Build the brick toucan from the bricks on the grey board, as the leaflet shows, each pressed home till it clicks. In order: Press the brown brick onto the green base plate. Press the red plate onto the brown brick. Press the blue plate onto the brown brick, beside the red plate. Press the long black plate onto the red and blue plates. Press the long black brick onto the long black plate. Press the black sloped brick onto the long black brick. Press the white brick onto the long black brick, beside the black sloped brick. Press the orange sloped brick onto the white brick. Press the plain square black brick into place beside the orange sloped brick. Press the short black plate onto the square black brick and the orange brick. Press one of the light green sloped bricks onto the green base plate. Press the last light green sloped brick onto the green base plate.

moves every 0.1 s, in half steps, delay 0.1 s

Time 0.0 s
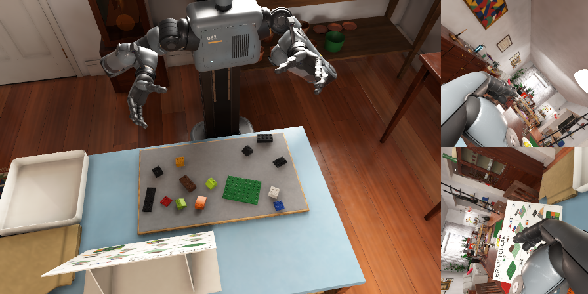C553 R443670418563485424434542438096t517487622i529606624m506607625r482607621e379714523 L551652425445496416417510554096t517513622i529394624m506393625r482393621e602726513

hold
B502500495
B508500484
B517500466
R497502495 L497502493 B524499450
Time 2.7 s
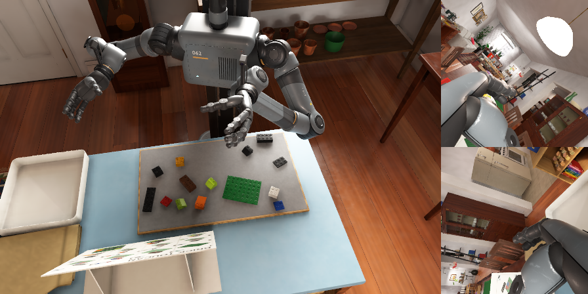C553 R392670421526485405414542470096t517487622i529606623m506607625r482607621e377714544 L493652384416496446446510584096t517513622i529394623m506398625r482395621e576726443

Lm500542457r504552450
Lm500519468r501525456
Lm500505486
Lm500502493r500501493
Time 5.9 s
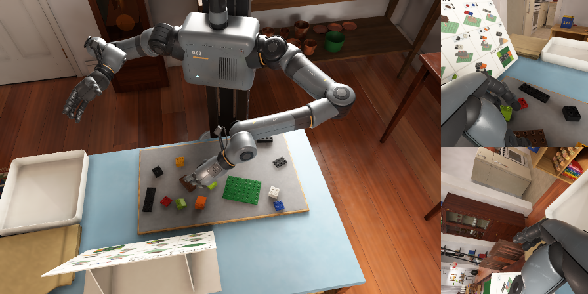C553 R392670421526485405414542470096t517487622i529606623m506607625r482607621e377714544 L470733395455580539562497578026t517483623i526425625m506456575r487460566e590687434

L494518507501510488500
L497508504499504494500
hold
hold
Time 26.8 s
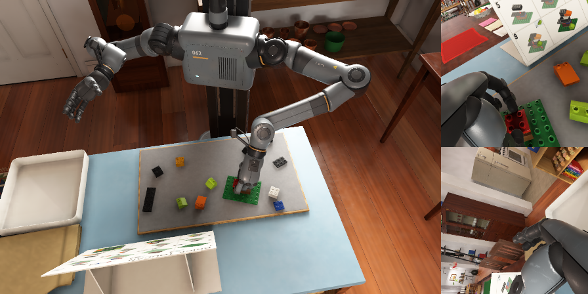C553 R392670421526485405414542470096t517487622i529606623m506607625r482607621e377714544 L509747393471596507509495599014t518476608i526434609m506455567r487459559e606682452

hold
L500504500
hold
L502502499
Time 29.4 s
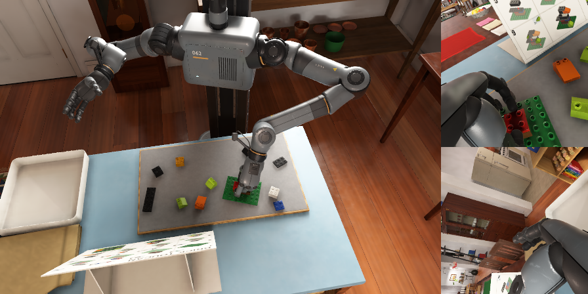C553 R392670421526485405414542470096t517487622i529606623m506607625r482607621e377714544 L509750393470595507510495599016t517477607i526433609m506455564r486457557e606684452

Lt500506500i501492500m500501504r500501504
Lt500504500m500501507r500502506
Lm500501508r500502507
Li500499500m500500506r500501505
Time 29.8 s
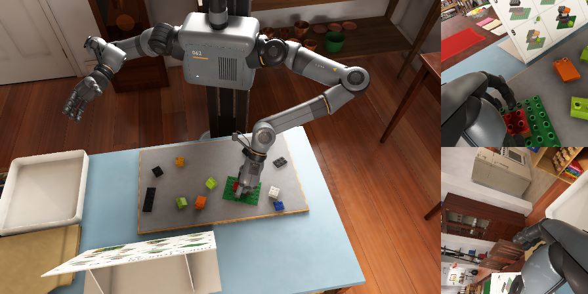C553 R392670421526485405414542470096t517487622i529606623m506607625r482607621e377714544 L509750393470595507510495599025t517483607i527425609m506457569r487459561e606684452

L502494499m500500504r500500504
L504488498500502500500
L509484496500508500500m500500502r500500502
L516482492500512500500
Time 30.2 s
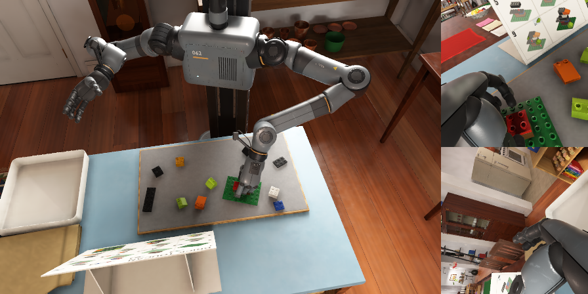C553 R392670421526485405414542470096t517487622i529606623m506607625r482607621e377714544 L509749392470595508511495599025t517483607i527425609m506457574r487459566e607683453

L529484487500520500500
L540490481503528501500
L548496480503532501500
L551498476501534502500
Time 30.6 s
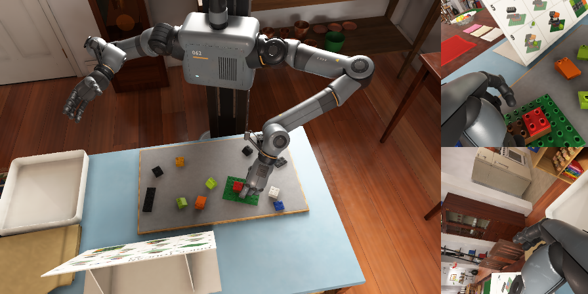C553 R392670421526485405414542470096t517487622i529606623m506607625r482607621e377714544 L516746389472595514528494596025t517483607i527425609m506457575r487460567e609676456

L551500476501534502500
L551500476501534502500
L551500476503536501500
L551500476502538499500
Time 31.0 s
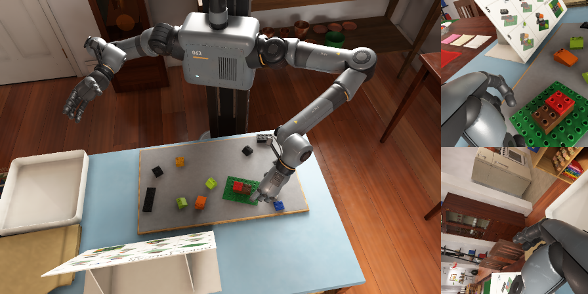C553 R392670421526485405414542470096t517487622i529606623m506607625r482607621e377714544 L528746384475594521551495586025t517483607i527425609m506457575r487460567e610671459

L548500480503538501500
L548500480503536501500
L548500480503536501500
L548500480503536501500e486514475
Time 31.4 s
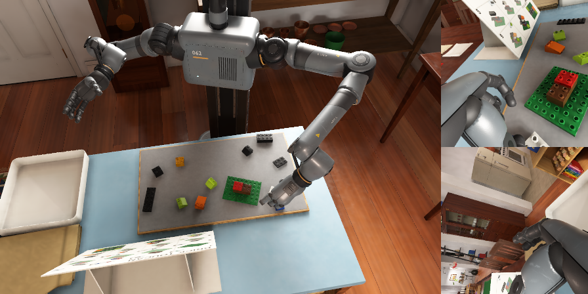C553 R392670421526485405414542470096t517487622i529606623m506607625r482607621e377714544 L538746380481594528572494569025t517483607i527425609m506457575r487460567e608672456

L544500480501532502500
L538500482500528500500
L526500490502520499500
L517500494502512499500
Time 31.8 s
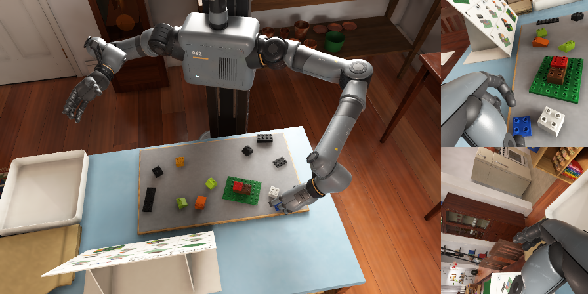C553 R392670421526485405414542470096t517487622i529606623m506607625r482607621e377714544 L547746376487593533586494551025t517483607i527425609m506457575r487460567e605676451

L507500497500506500500
hold
hold
L494508501499506498500
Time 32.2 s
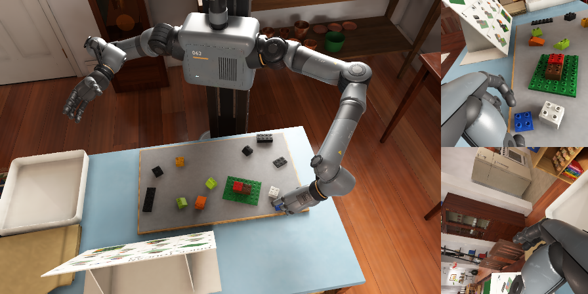C553 R392670421526485405414542470096t517487622i529606623m506607625r482607621e377714544 L549746375488593534588494548025t517483607i527425609m506457575r487460567e604677449

L487518500499512498500
L480532500500514500500
L478538501500514500500
L484538503500510500500
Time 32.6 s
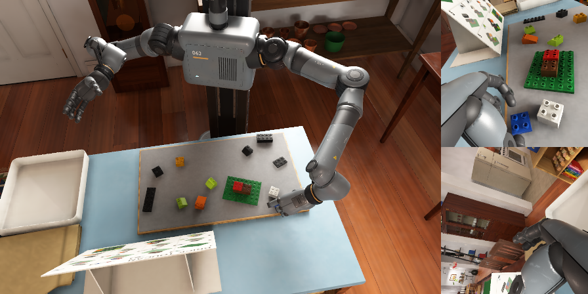C553 R392670421526485405414542470096t517487622i529606623m506607625r482607621e377714544 L546751376491593535591494540025t517483607i527425609m506457575r487460567e603680447

L492530502t500498500i500503500
L498520501t500495500i500505500
L500510500
L500504500i500505500
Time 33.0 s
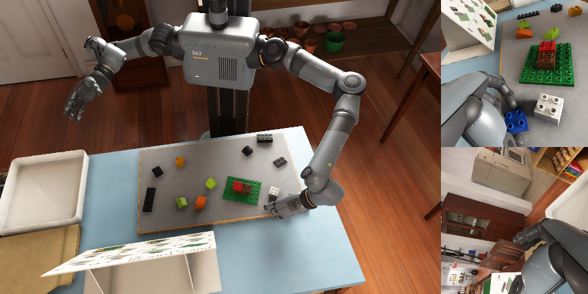C553 R392670421526485405414542470096t517487622i529606623m506607625r482607621e377714544 L544757376492593535593494537021t517480607i526428609m506457575r487460567e601683444

Lt500498500i500505500
Li500505500
Lt500498500i500505500
Lt500497500i500502500
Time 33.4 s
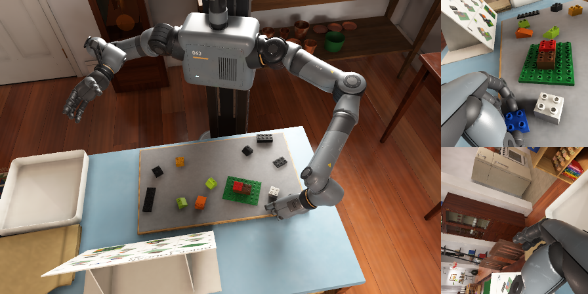C553 R392670421526485405414542470096t517487622i529606623m506607625r482607621e377714544 L544757376492593535593494537015t517477607i526433609m506457575r487460567e601684444

Lt500499500i500501499
Lt500498499i500503498m500500498r500500498
Lm500500497r500500497
Lt500497499i499505499
Lt500496499m500500497r500500497
Lt500497499m500500497r500500497
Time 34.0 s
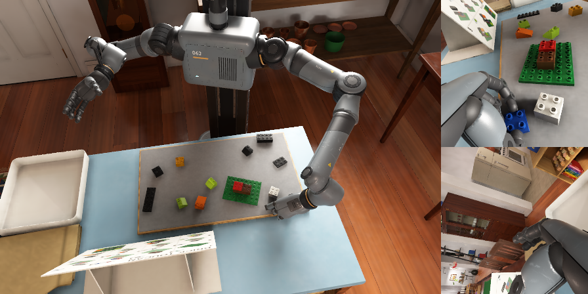C553 R392670421526485405414542470096t517487622i529606623m506607625r482607621e377714544 L544757376492593535592494538014t517476607i526434609m506457572r487460564e601684444

L500498500t500496499m500500497
L500492500t500496498i499506497m500500497r500500497
L496482502500496500500m500500497
L494472505500492500500t501499499i500504498m500500497r500499498
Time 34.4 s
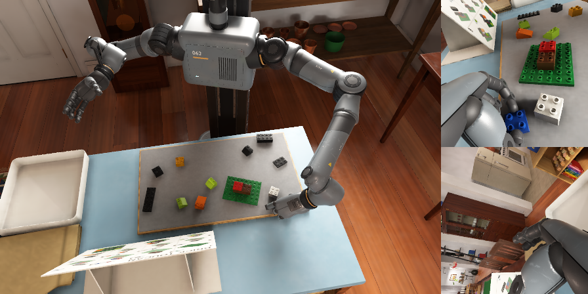C553 R392670421526485405414542470096t517487622i529606623m506607625r482607621e377714544 L544756376492593535592494538013t517475608i526434610m506457569r487460561e601683445

L489462510500486500500m500499498
L484456512500478500500m500499500
L477454513500470500500r500500501
L474456516503466501500t500498499
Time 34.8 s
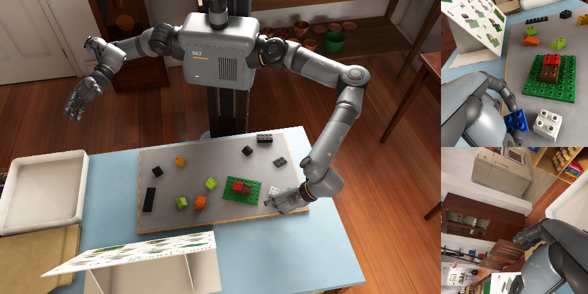C553 R392670421526485405414542470096t517487622i529606623m506607625r482607621e377714544 L542749377489593534588494547014t517476608i526434609m506456566r487459559e604678449

L471464518501464502500
L471476518500462500500t500497499i499505498m500500499r500499499
L472488520500462500500t501496498i500506498m500500498r500499498
L474496519501462502500
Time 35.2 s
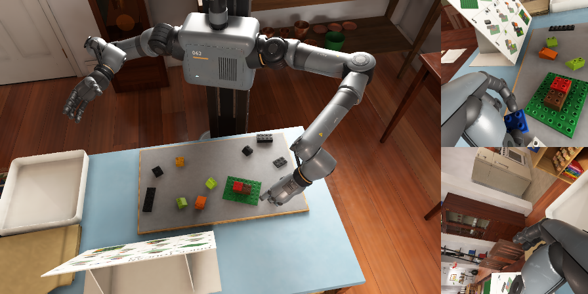C553 R392670421526485405414542470096t517487622i529606623m506607625r482607621e377714544 L536741381480593530572493569014t517476608i526434609m506455567r487459560e608671456

L473500517501462502500t501495498i499507497m500500498r500499498
L471502518503462501500
L469504519501462502500
L469508519500462500500r500500499
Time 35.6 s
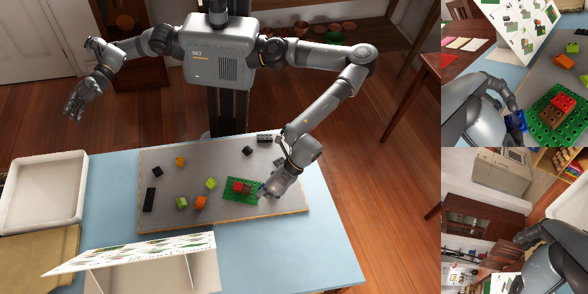C553 R392670421526485405414542470096t517487622i529606623m506607625r482607621e377714544 L529741384472593524550493586014t517475608i526434610m506455564r486457557e610668461

L472512520500462500500
L471514518501462502500
L472516515501466502500e501514493
L477516513500470500500e496514486
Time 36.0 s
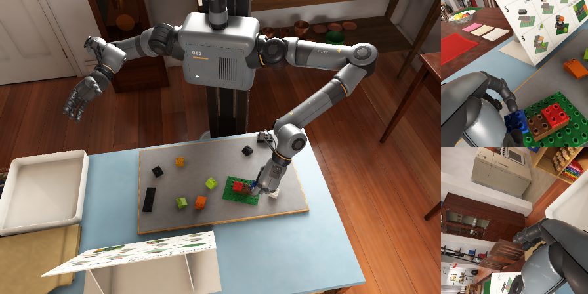C553 R392670421526485405414542470096t517487622i529606623m506607625r482607621e377714544 L523743388467593516525492597014t517475608i526434610m506455564r486457556e611669462

L484510508498478501500
L489508505499486503500
Lt501496498i500506497
L498500501500498500500t501498498i500504498
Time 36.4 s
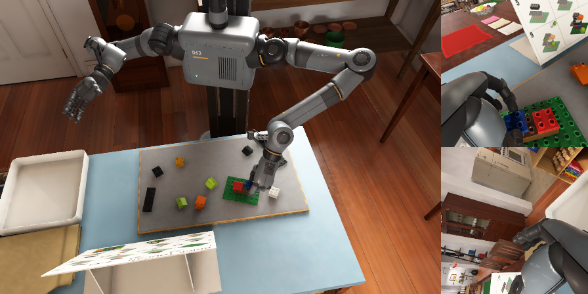C553 R392670421526485405414542470096t517487622i529606623m506607625r482607621e377714544 L519745390464593510509493599014t517475608i526434610m506455564r486457556e610672460

Lt501499498m500500501r500501502
L500500500m500500502
L500500500499500498500t500499499m500500503r500501503
L496504502495502494500
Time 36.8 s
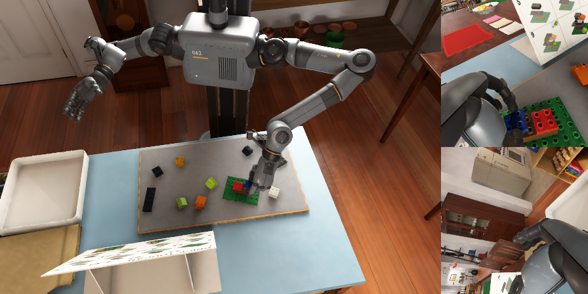C553 R392670421526485405414542470096t517487622i529606623m506607625r482607621e377714544 L519745390464593509508493599014t518475607i526434610m506456565r487458558e610672460

L491508504490502489500
L489510505489502485500
L489508505489504485500
L493508503493502490500
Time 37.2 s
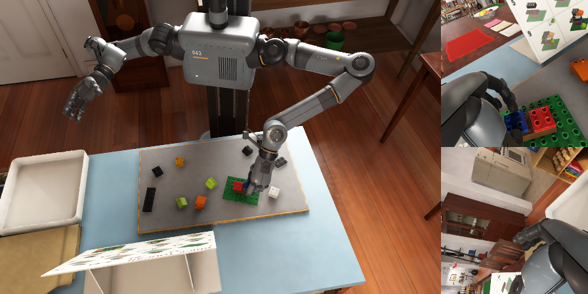C553 R392670421526485405414542470096t517487622i529606623m506607625r482607621e377714544 L517747391471596504509498600014t517476608i526434609m506455567r487458559e609675458

L496506500
L499504498
L499504498
hold
